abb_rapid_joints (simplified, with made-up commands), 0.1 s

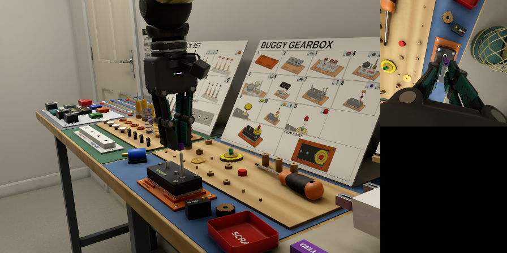R joints 112 31 54 108 -78 -62 -3, 704 -87 108, 0 0 -100, -94 33 0, 15. Torso joints 711. Camera 213 -556 291, 73 64 -24, 65 -76 -6
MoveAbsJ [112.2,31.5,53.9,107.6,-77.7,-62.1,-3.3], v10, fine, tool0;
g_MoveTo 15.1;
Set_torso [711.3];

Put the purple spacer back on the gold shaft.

MoveAbsJ [112.0,31.4,53.7,107.5,-77.9,-61.8,-3.4], v20, fine, tool0;
g_MoveTo 9.7;
